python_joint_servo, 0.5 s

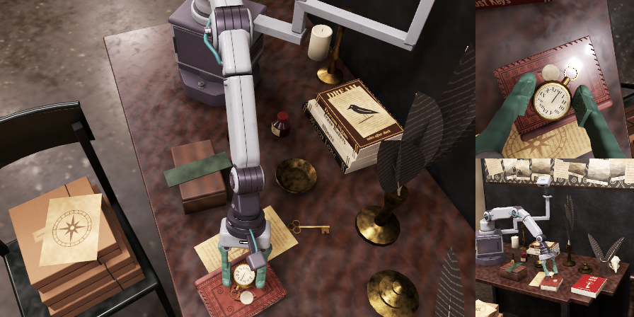R joints -35 72 59 -10 24 -161, 528 347 81, 38 18 -91, 40 -92 -1, 45. Camera 776 460 836, -52 -27 -81, -46 89 0
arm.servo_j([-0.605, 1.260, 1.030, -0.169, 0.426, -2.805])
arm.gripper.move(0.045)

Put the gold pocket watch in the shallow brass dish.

arm.servo_j([-0.685, 0.949, 1.674, -0.101, 0.067, -2.861])
arm.gripper.move(0.036)
